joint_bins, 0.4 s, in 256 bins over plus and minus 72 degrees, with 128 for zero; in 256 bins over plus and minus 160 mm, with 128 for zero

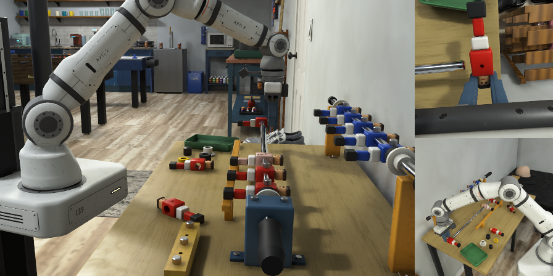R joints -43 37 77 0 65 28, 520 425 76, 0 1 -100, -25 97 0, 17. Torso joints 403. Camera 815 -848 331, -36 91 -23, 93 37 0

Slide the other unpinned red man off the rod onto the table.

124 119 139 128 126 132 1 128
